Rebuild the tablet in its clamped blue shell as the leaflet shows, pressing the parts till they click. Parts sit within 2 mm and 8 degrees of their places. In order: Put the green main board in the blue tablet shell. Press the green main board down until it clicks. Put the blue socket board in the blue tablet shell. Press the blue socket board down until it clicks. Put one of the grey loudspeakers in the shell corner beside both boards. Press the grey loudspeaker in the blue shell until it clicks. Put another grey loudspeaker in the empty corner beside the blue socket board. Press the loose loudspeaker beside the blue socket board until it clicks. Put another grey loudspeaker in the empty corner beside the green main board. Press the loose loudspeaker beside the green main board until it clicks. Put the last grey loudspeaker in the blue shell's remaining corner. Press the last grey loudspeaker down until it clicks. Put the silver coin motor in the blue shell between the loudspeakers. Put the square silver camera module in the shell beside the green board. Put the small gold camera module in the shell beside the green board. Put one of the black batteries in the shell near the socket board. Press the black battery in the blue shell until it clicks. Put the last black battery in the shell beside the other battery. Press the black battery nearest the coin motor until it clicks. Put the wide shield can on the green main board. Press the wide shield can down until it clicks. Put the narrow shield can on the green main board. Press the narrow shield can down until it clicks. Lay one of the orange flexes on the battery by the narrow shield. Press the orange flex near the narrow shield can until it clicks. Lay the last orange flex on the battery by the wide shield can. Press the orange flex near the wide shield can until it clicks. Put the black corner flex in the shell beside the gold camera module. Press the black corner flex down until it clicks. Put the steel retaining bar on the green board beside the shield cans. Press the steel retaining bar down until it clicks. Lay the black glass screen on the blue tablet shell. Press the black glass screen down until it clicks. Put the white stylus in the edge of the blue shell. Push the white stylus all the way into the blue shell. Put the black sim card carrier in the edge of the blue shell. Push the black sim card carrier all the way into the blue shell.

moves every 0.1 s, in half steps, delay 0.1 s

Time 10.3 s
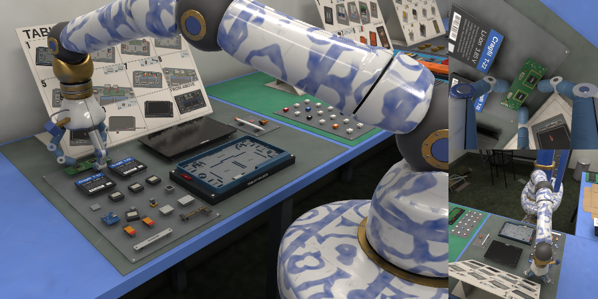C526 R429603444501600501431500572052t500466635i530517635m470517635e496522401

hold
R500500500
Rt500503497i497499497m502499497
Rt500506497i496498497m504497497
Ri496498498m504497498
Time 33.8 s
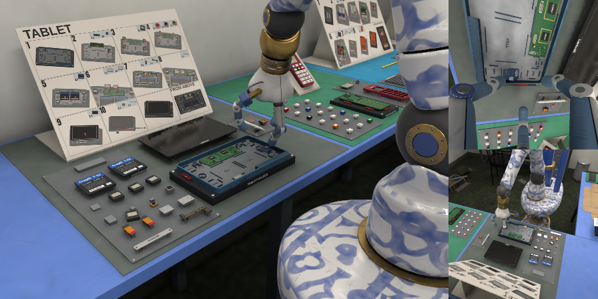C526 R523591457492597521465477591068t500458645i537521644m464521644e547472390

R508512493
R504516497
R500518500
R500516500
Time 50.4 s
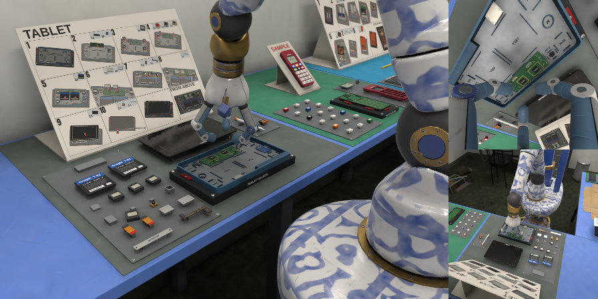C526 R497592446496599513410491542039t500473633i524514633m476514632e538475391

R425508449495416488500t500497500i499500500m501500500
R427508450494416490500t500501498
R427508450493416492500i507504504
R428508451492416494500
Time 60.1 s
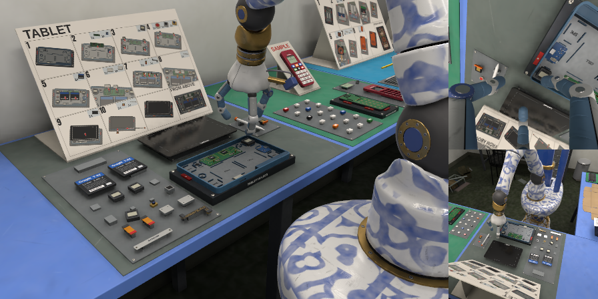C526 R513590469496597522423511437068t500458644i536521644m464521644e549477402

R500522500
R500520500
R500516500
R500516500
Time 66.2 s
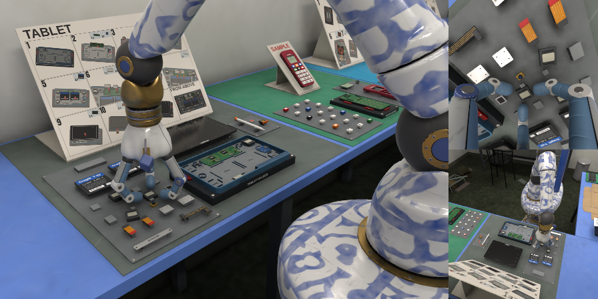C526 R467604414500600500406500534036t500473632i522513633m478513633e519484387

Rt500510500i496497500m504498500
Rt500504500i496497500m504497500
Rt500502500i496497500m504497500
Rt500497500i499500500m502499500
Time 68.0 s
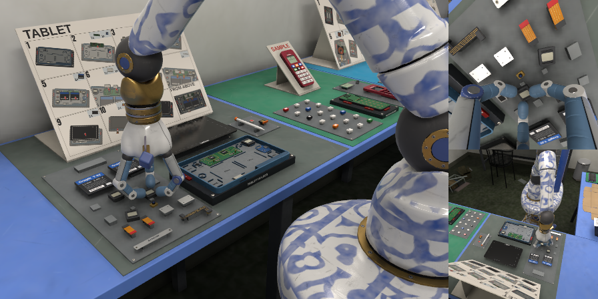C526 R467601414500600500406500534023t500480632i517509632m483510632e521482386

R516454508501500498500
R534466518
R559482533504500497500
R582494545504500497500
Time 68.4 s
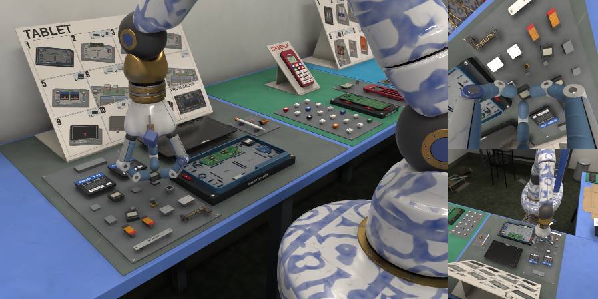C526 R472593416500600501406500534023t500480632i517509632m483510632e527478385

R598500554505500496500
R607500558505498496500
R612500559505498496500
R613500559505500496500
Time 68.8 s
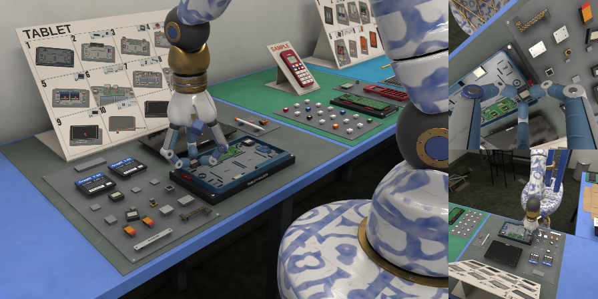C526 R493593427502600504406501533023t500480632i517509632m483509632e537474387

R609500559505500496500
R605500558505500494500
R595498552
R583500544505500496500
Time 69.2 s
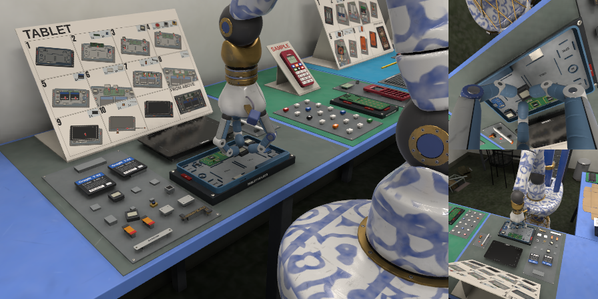C526 R515593439504600507406502533023t500480632i517509632m483509632e545472388

R564500533
R546502524504500497500
R526510516t500503498i497497498m503497499
R510516507
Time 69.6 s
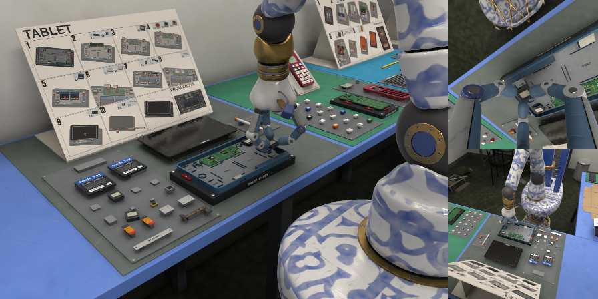C526 R528593445506599509406502533023t500480632i517509632m483509632e548471390

hold
hold
R500500500
hold
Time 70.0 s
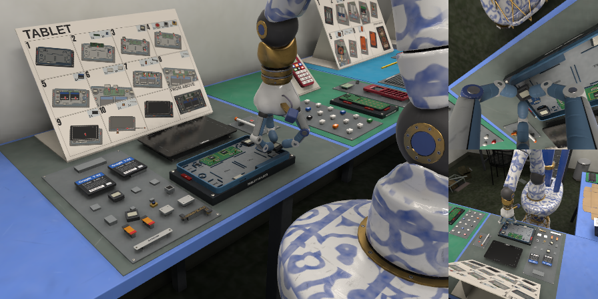C526 R528595446506599509406503533023t500480632i517509632m483509633e547472391

R500502500
R498508499501498498500
R496514498500498496500
R498516499500500496500
R498512499i498498499m502498498
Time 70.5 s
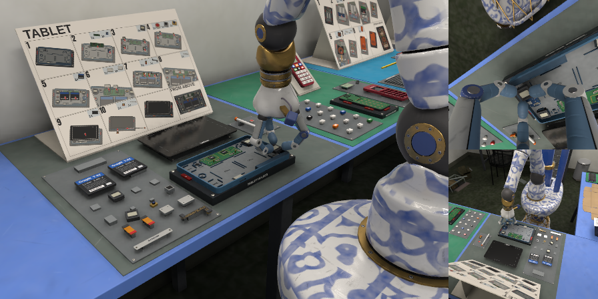C526 R528597446508599509405505532023t500480632i517509632m483509633e545473392

R500508500t500501500i499499500m501499500
R500502500t500499500i501500500m499500500
Ri501501500m499501500
Rt500497501i502501500m498501500
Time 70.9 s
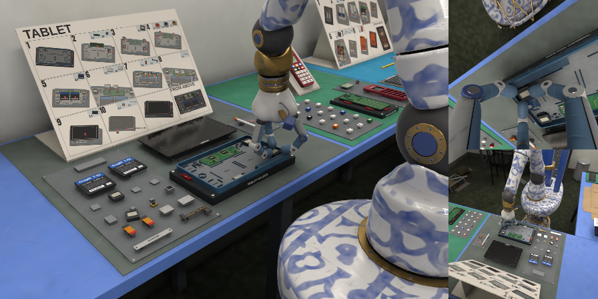C526 R528598446508599509405505532023t500480632i517509632m483509633e545473393

Rt500496501i503502500m497502500
Rt500495501i503502500
Rt500495501
hold
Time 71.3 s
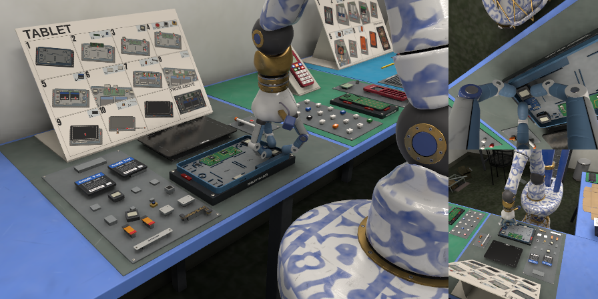C526 R528598446508599509405505532029t500477632i520511632m480511633e545473393

Rt500497501
hold
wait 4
R500496500t500499501
R500490500
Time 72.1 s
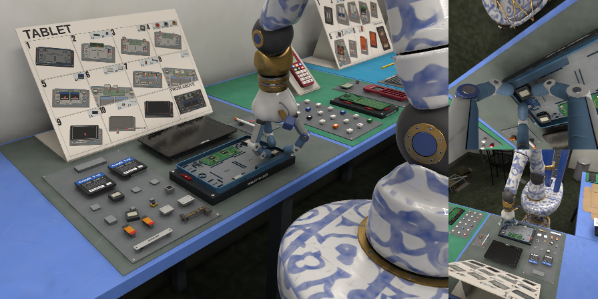C526 R528598446508599509405505532032t500475632i521512632m480511633e545473393

R500482500t500501500m499501500
R500476500499500502500t500499500i503502500m497502500
R495474502499500506500t500494500i508505501m492505500
R488476505501500512500t500490505i512507508m488507507
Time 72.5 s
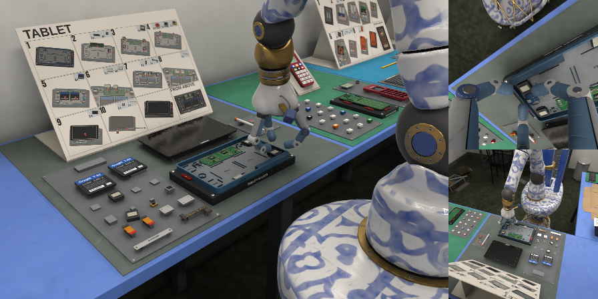C526 R528594446507599509405504532035t500474633i522512632m478512633e546472391

R482482504500498518500t500486511i513508512m487508512
R479486505498498521500m490506510
R478488507497498523500
R478488507499500524500
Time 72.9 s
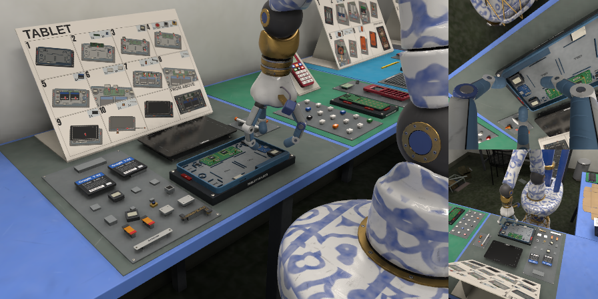C526 R523591447493599508405490531067t500459644i536521644m464521644e552471390

R481488506499500520500
R485490503498498517500
R487494502498498512500t500499500
R493496501500500509500
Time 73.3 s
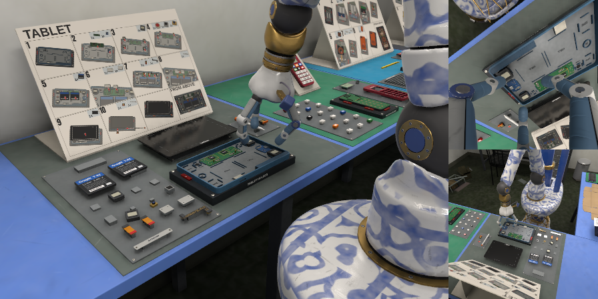C526 R519589448481598507407480531067t500459644i536521644m463521644e554470390

hold
hold
hold
R499508502
R499518502
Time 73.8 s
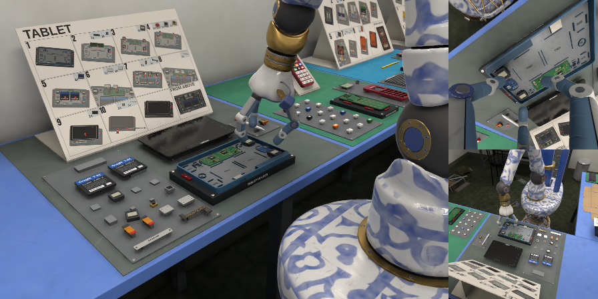C526 R519589448479597507408478531068t500458644i536521644m463521644e555470390

R501522503
R502522501
R500520500
R500518500
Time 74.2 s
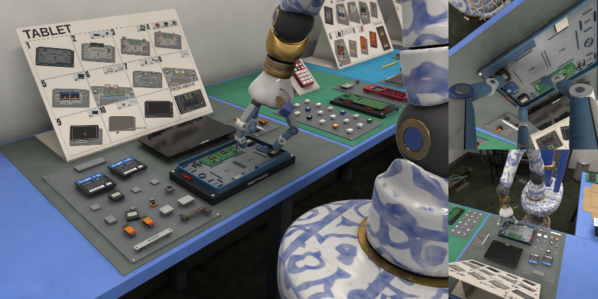C526 R519593448479597507408478531068t500458644i536521644m463521644e554471393

R500518500
R497520501499500502500t500498502
hold
Rt500495504
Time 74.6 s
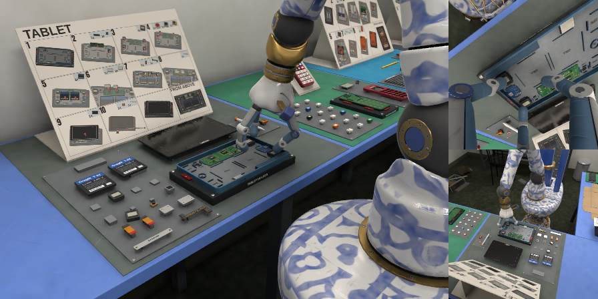C526 R520594448480598507407479532065t500462642i536521644m463521644e553472394

Rt500494504
Rt500493504
Rt500492504
R493504501t500491504
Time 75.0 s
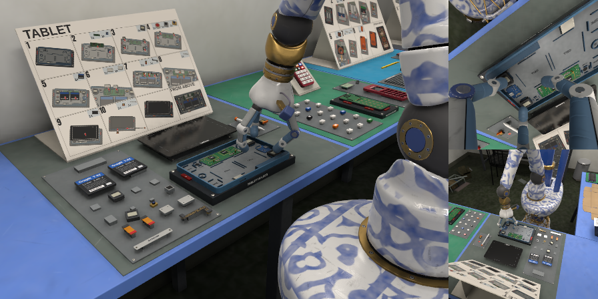C526 R520594448481598506407480532065t500462643i536521644m463521644e553472394

R493490501t500490504
R485478494502502505500t500490503
R476472485499504502500t500499498i498499497m503498497
R450482471496510498500t500510492i493496490m508496490
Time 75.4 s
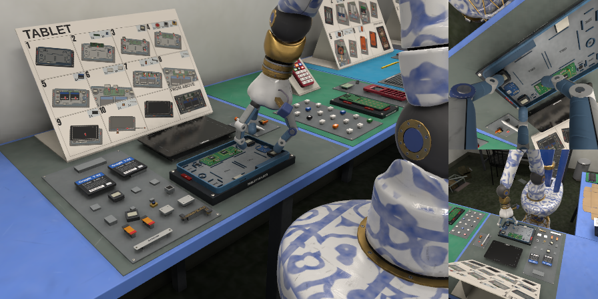C526 R517591447480598507408479532072t500453647i536521644m463521644e553471391

R424498460495516497500t500512491i490494489m511494489
R400508445494520495500t500513489i491494491m510495492
R387510436493524492500t500510493i497498496m503498497
R380510432491526491500i498499499m502498499
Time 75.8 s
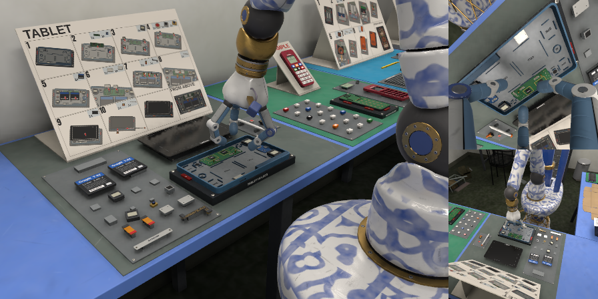C526 R504590440483598506411483542048t500465637i527516634m474515634e547471389

R380510432491526491500t500504498i497498499m502498499e421524483
R381512433493526492500t500501501i499499500m502499499
R381512433493526492500t500499501i490494495m511494495
R389510437493524492500t500495502i499499500m501500500
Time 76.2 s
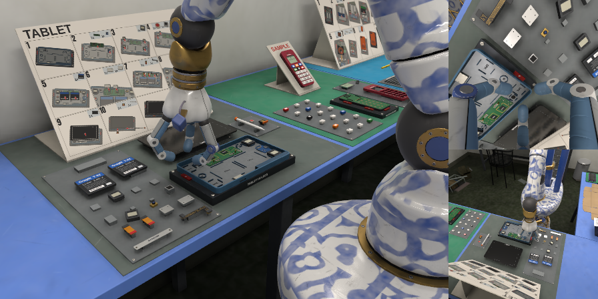C526 R476593425493600503421493560039t500472633i524513632m476513632e527478385

R398508444495522493500t500502499
R416508454497518494500i503502502
R435506464498514495500m498501501
R457504475499510497500
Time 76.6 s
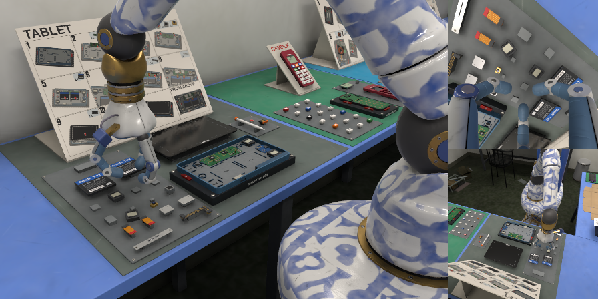C526 R456595414499600500430499572036t500473633i522512632m478513632e514486382

R473502483
R488500493499502502500
R496500498
hold
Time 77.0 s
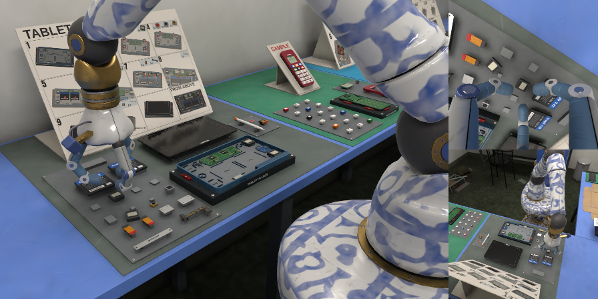C526 R451595411500600500433500574036t500474633i522513632m477513632e512488381

R500500500500500500500
hold
R500502500
R501512503
R503522504
R501528503
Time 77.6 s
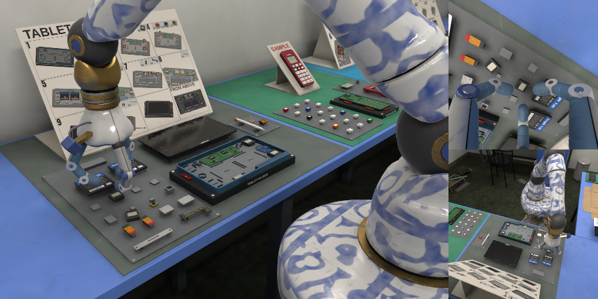C526 R451597411500600500433500574036t500474633i522513632m477513632e511489381

R501526503
R502522501
R502518501
R500510500
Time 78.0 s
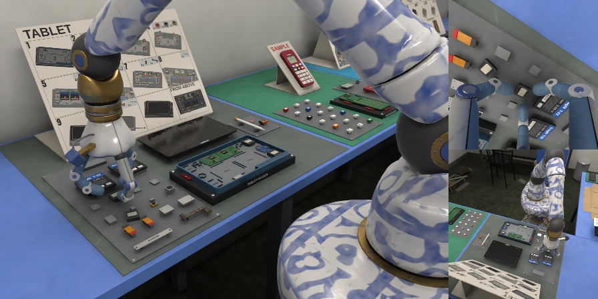C526 R451602412500600500433500574036t500474633i522513632m477513632e509491382

hold
hold
Rt500506499i496498500m505497500
R500500500t500511499i491495500m509495500
R500500500499500497500t500502499i497499499m503499499
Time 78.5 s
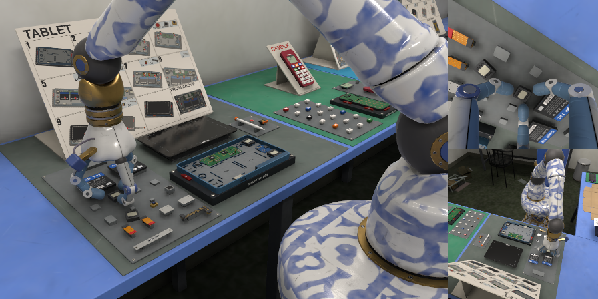C526 R451603412500600500433500574032t500477632i521512632m479512633e509491382

Rt500499500i499500500m501499500
R500500500500500500500t500497500i499499499m501499499
Rt500502499i496497498m505497498
Rt500503499i495497498m506497498
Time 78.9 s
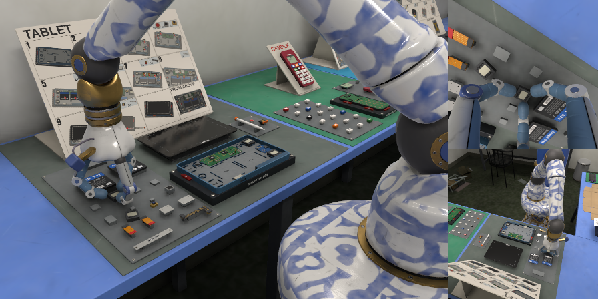C526 R451603412501600500433501574026t500478632i518510632m482510632e508491382

Rt500504501i501501501m500501501
Rt500499501i500501501m500501500
Rt500501500i497499499m503499498
Rt500501498i495497497m505497497
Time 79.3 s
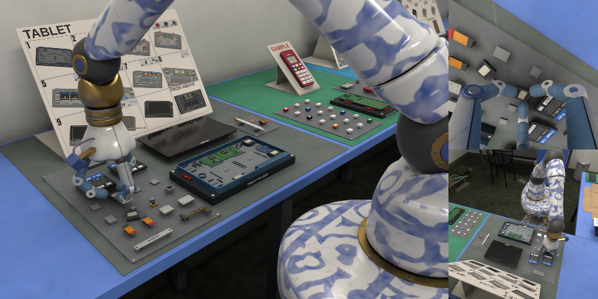C526 R451603412501600500433500574024t500481632i518510632m483510633e508491382

Rt500501499i497499498m503498498
hold
hold
hold
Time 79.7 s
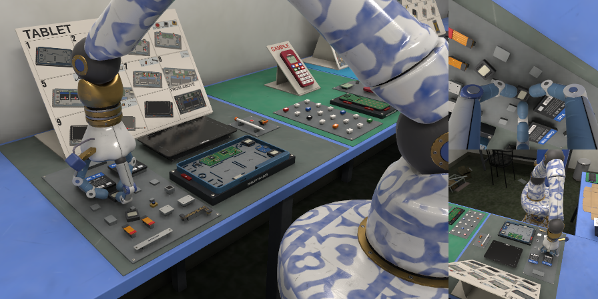C526 R451603412501600500433501574023t500480632i518509632m483509632e508491382

hold
hold
Rm504499498
Ri496499499
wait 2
R500490500i496499498
R500478500m505499498
R504460502
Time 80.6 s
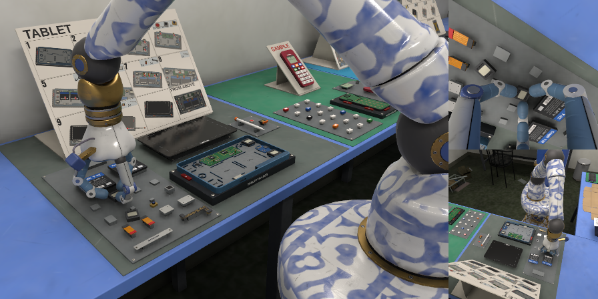C526 R451602412501600500433501574023t500480632i518509632m483509632e509490382

R509450505
R527460517503502504500t500502499
R551478531505504507500
R579490548507504513500i495499497m505498497
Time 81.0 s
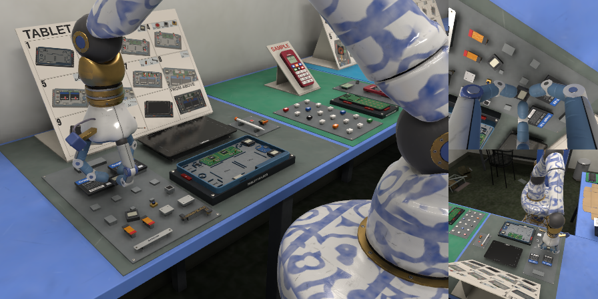C526 R455594414499600501434498575023t500480632i518509632m483509632e516484382

R598496558508506515500
R603498558508506515500
R592500553509506514500
R573502543508504511500
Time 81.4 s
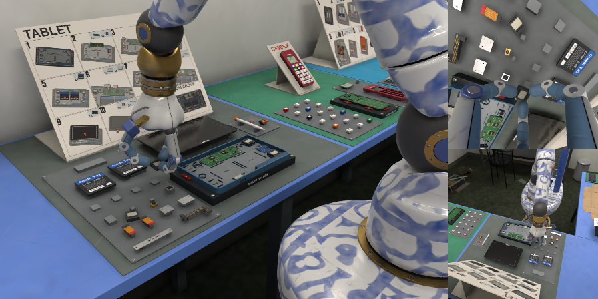C526 R474593425488599507438487577023t500481632i517509632m483509632e531476384

R554504531505504507500
R529510518503502504500
R512516507t500501500m506499497
R502514501
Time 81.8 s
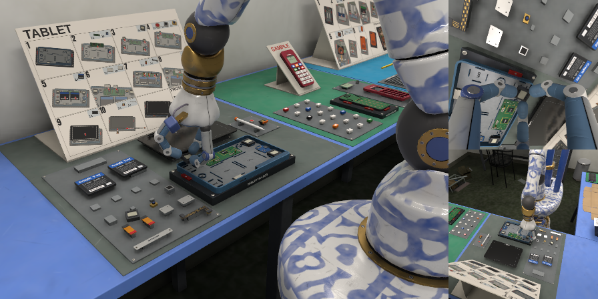C526 R483594431483598510440481578023t500481632i517509632m483509632e535474386

hold
hold
hold
hold
R500504504494498499500
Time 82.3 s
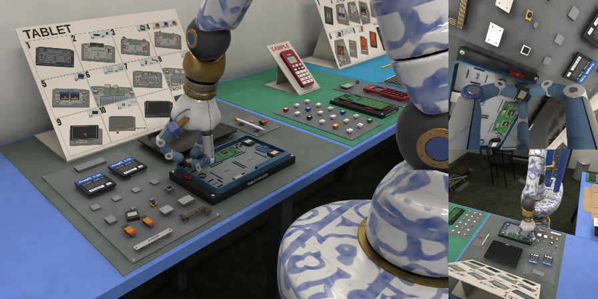C526 R484596431483598510440482578023t500481632i517509632m483509632e534475386

R500510509488496501500
R501514507
R501512503i497499498m505499497
Ri499500500m502500499
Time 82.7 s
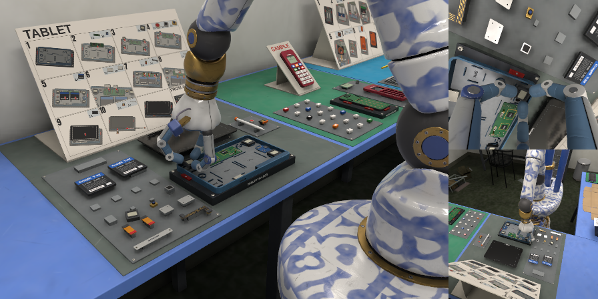C526 R484598432483598505439486578023t500481632i518509632m483509632e534476390

Rt500499500i501500500m499500500
Rt500498500i501501500m498501500
R500500500t500497500i502501500
Rt500497500i502502500m497502500
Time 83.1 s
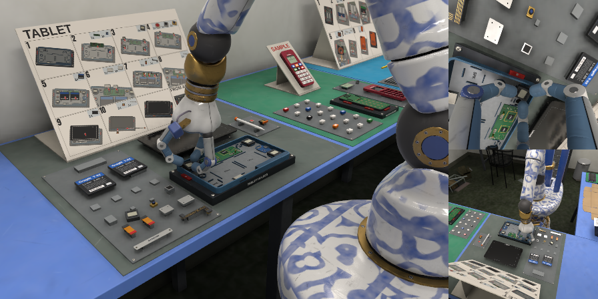C526 R484598432483598505439485578025t500479632i518510632m482509632e534476390

hold
hold
Rm499501500
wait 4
R500496500
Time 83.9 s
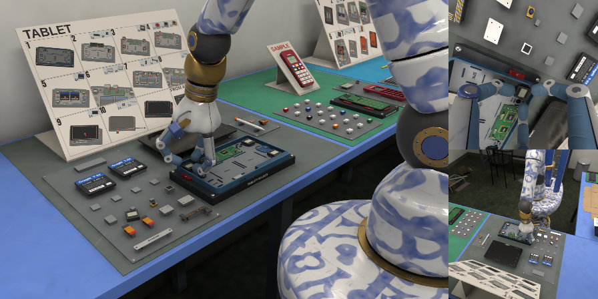C526 R484598432483598505439485578030t500477632i520511632m480511632e534476390

R500492500
R500484500
R499478502
R498476504
